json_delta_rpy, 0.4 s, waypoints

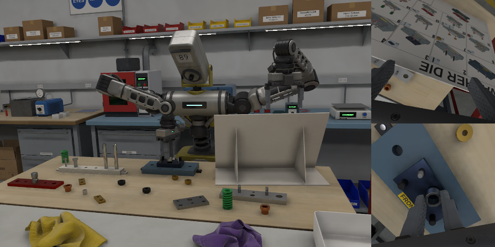R 309 -70 75, 0 0 -100, 94 -34 0, 23. L 335 395 294, 0 0 -100, -33 95 0, 110. Base. Camera 1572 344 467, -95 -25 -19, -25 97 -4

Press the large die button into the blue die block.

{"right": {"position": {"x": 0.7, "y": -0.7, "z": -3.7}, "rotation": {"roll": 0.0, "pitch": 0.0, "yaw": 0.1}, "grip": 0.00}, "left": {"position": {"x": 0.0, "y": 0.0, "z": -0.1}}}
